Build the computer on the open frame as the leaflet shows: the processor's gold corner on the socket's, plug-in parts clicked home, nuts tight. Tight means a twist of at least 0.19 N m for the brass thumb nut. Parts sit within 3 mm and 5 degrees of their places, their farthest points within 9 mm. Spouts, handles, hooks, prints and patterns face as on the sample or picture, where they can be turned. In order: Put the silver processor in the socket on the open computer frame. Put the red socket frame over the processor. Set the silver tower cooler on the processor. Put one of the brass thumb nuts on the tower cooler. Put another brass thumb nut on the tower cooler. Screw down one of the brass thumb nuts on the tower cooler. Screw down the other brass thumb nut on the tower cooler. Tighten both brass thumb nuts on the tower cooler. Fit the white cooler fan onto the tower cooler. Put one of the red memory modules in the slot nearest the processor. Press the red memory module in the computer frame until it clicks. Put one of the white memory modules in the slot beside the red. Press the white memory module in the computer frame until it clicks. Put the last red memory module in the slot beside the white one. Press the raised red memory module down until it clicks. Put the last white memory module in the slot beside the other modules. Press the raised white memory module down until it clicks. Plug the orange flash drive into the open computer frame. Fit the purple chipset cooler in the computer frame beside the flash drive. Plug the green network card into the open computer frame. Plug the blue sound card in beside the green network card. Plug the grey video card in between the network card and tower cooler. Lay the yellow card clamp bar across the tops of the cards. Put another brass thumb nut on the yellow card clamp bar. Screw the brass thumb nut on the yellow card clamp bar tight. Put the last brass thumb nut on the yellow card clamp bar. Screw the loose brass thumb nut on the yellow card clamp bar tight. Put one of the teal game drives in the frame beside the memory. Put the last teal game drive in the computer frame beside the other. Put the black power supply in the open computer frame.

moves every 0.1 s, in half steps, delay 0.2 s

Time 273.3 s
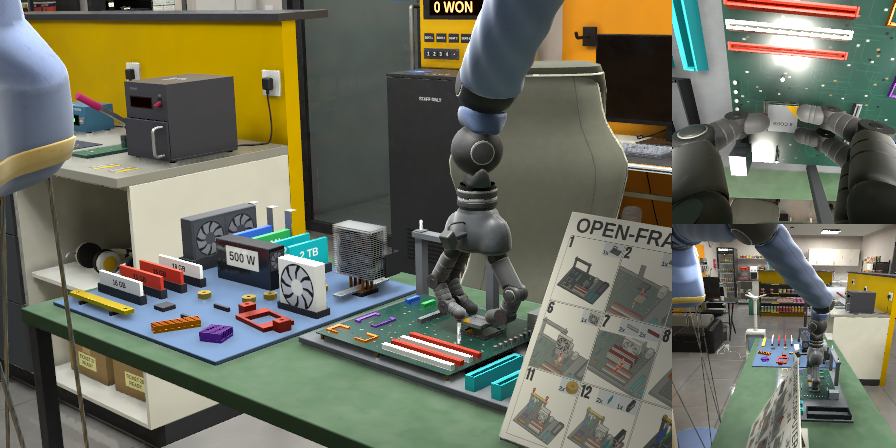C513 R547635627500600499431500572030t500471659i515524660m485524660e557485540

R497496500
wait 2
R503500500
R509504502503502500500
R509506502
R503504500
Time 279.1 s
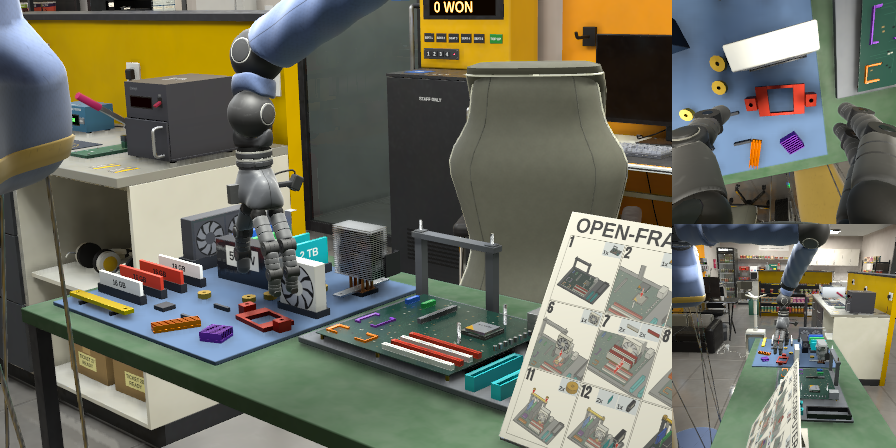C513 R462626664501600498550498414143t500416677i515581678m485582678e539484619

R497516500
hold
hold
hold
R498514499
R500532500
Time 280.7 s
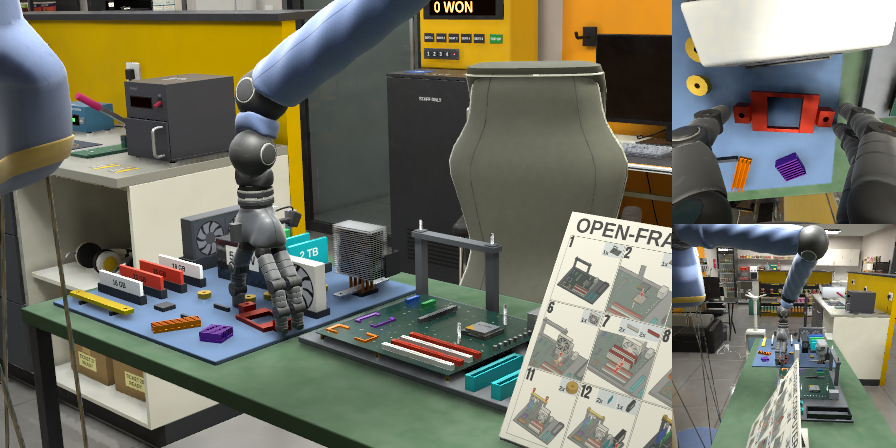C513 R461639664501600499557498418138t500419677i515579678m485580678e538493621

Rt500502500i500496500m500496500
Rt500502500
Rt500499500i500501500m500501500
Rt500512503i500491502m500491502
Rt500527503i500479502m500479502
Rt500538501i500470502m500470502
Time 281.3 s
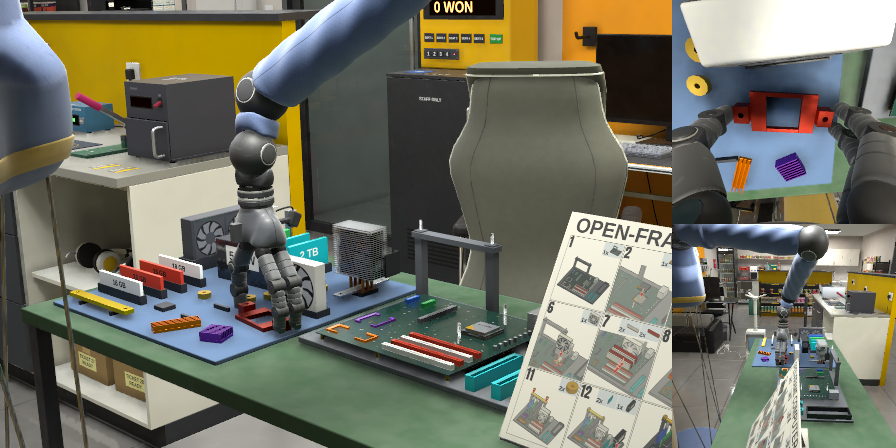C513 R461639664501600499557499418130t500422677i515575678m485575678e538493621

R497496498
R497494498t500536500i500471501m500472501
R498488499t500532500i500473501m500474501
R498484499t500528501i500477501m500477501
R498478499t500524501i500480501m500481501e500484500
R498472499t500519501i500485501m500486501
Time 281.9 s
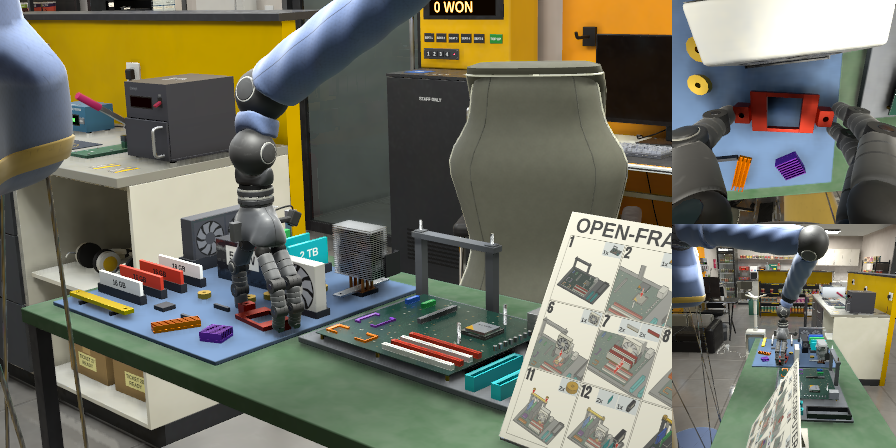C513 R461638664501600499557499418124t500426677i515573679m485572679e538492620

R497470500t500514501i500489501m500490501
R497480498t500510501i500492501m500493501
Rt500507501i500494501m500495501
Rt500505501i500496501m500496501
Rt500504501m500497500
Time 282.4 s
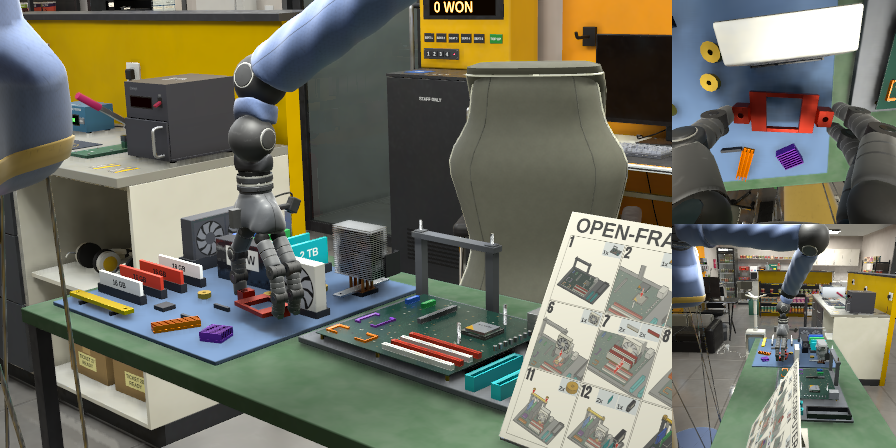C513 R461633664501600499557499418126t500424676i515573678m485573678e539488620

Rt500503501i500497500m500497500
Rt500507502i500494501m500495501
Rt500509502m500494501
Rt500510501i500493501m500493501
R498498499t500511501i500491501m500492501
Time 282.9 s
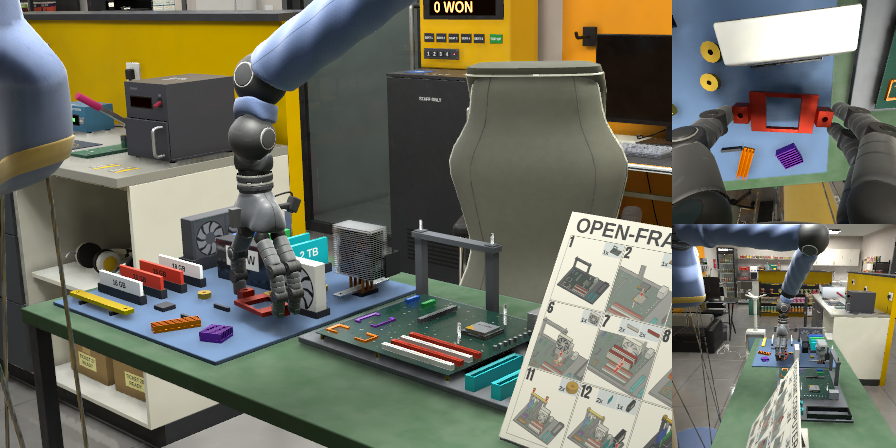C513 R461633664501600499557499418127t500424677i515573678m485573678e539488620

Rt500512501i500490501m500491501
hold
Rt500510501i500492501m500492501
R500484493500504500500t500507501i500494501m500494501
R506460485500510500500t500506501i500495501m500496501
R518442469500518500500t500505501i500496501m500497500
R535436446498528499500t500504501
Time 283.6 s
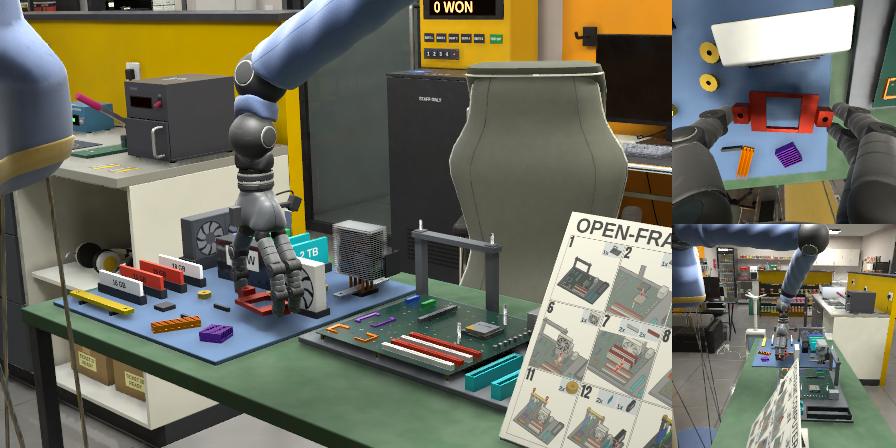C513 R462631663501600499555499417127t500424676i515573678m485572678e539488619

R547444430498534499500e544468406
R554454423500536500500t500505501e546472387
R559464427500538500500
R564470433500538500500t500505501
R567474443498538499500
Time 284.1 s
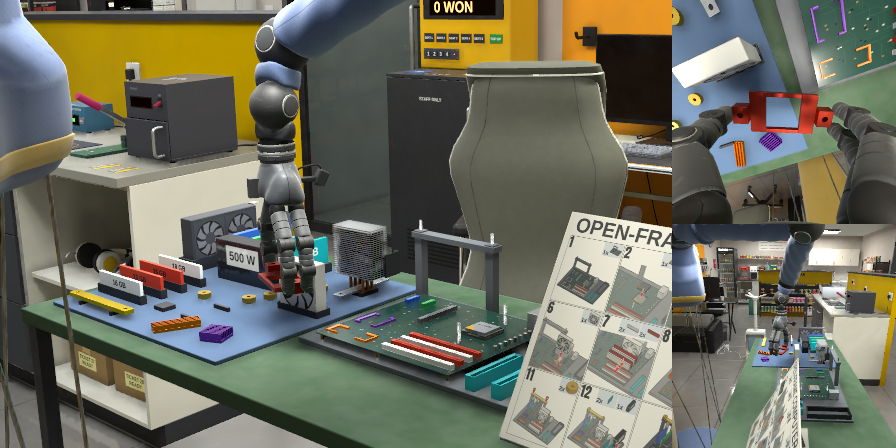C513 R475617646500600499527499404127t500423676i515573678m485573678e551479593

R573476455498536499500
R577480467500536500500
R579486474500538500500
R581488480500538500500
R583490484498538499500
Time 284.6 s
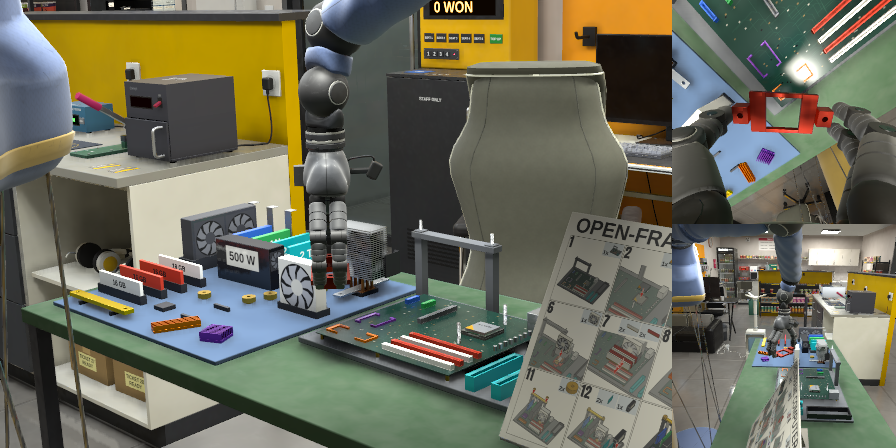C513 R493612636499600499497499400127t500423676i515573678m485573678e556477567

R584492487498538499500
R584496490501536498500e500498436
R588498488501538498500
R591502485501538498500
R593508484501538498500
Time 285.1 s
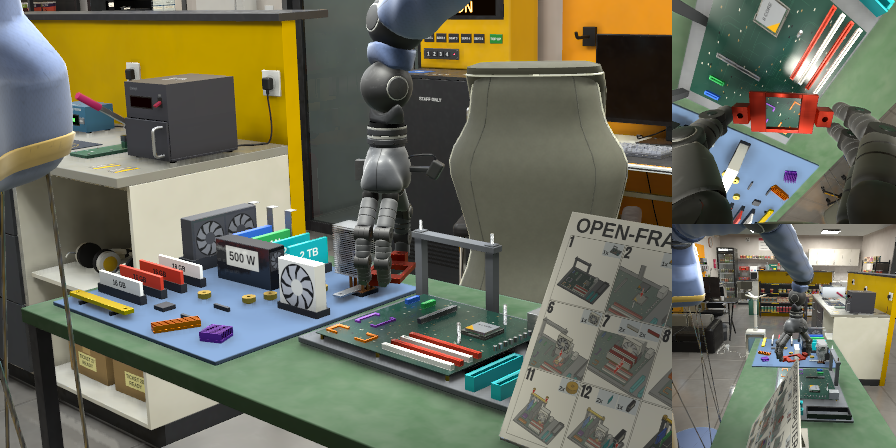C513 R516611632498600500463499407127t500423676i515573678m485573678e557477547

R596514484501536498500
R592522486501534498500
R582530486498530499500
R561538488500524497500
R535540493501518498500
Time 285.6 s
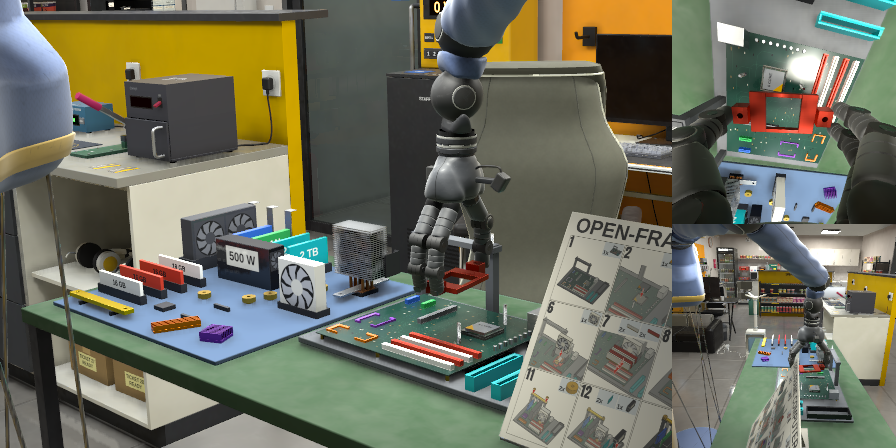C513 R541616628498600500435499424127t500423676i515573678m485573678e556479534

R514532495501512498500
R501512498
hold
hold
R498496499
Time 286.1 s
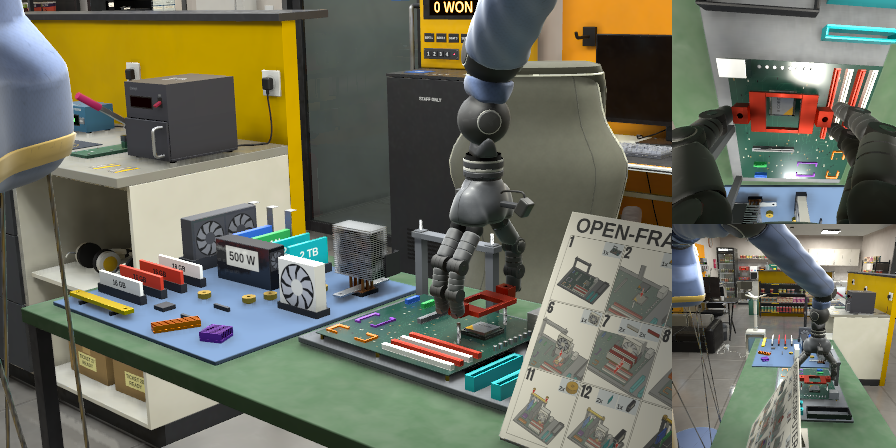C513 R548624627499600500426499433127t500423676i515573678m485573678e556481534

hold
hold
R497496500
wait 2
R498496499
hold
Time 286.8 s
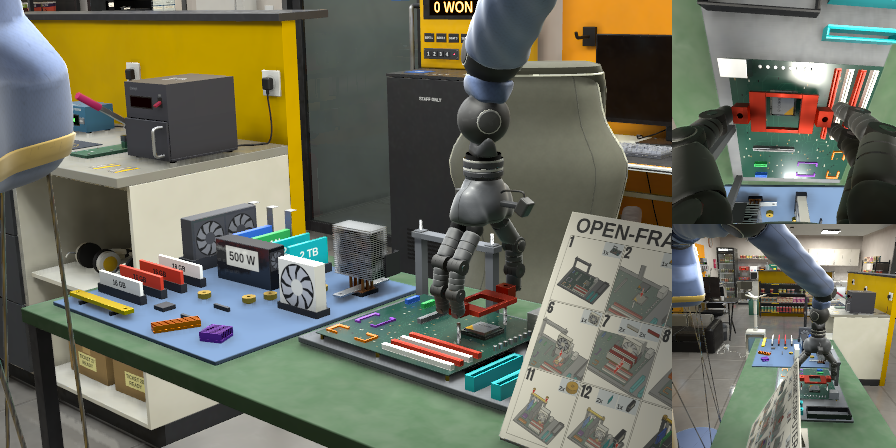C513 R549623627499600500426499433127t500423676i515573678m485573678e556481534

R497502500497500498500
R496508499494498498500
R494508501
R497506500
R497506498
R497508498
R497508498
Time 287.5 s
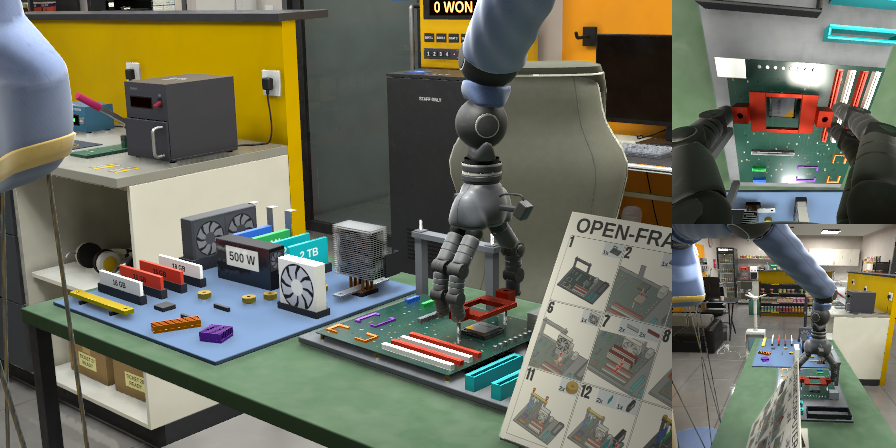C513 R549626627499600498427498432127t500423676i515573678m485573678e557482538

R498506499
hold
hold
hold
hold
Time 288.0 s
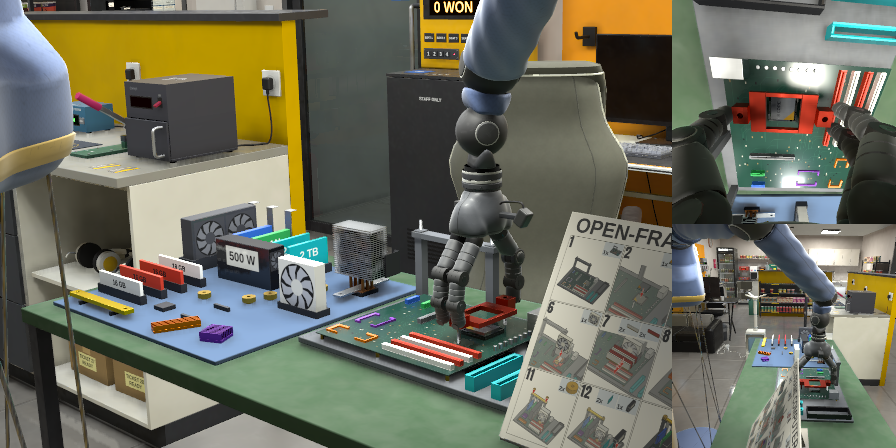C513 R549628627499600498427498432127t500423676i515573678m485573678e557482539

hold
R496496499
hold
R497496498
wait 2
R496510499
R496522499
R498524499
R498518499
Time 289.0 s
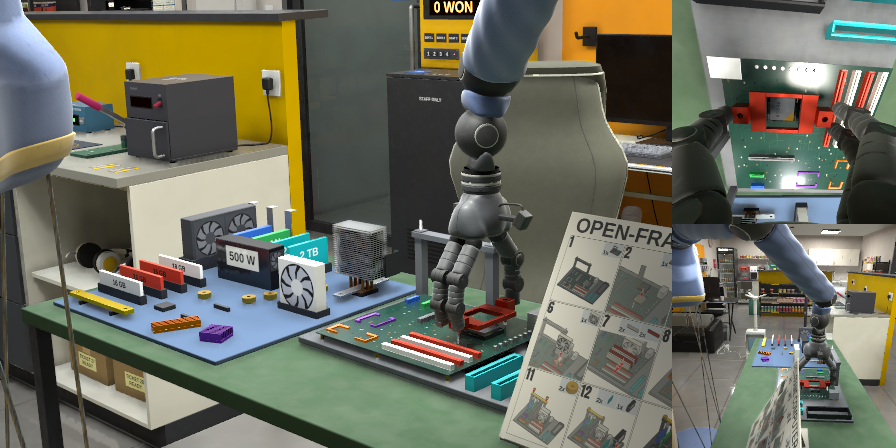C513 R548630627499600498427498432127t500423676i515573678m485573678e557483539

R497512498
R497506498501500498500t500504501i500498500m500497501
R497502498t500501500i500499500m500499500
Rt500499500i500501500m500501500
Rt500498500i500503500m500502500
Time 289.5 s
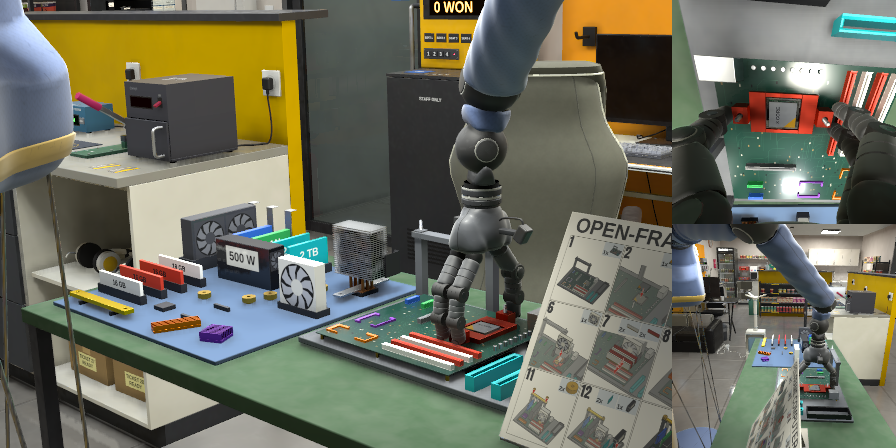C513 R548634627500600498427499432128t500422676i515573678m485573678e557484541

Rt500497500i500505500m500504500
Rt500496500i500506500m500505500
Ri500508500m500508500
Rt500499500i500509499m500509499
Rt500501501i500510499m500509499
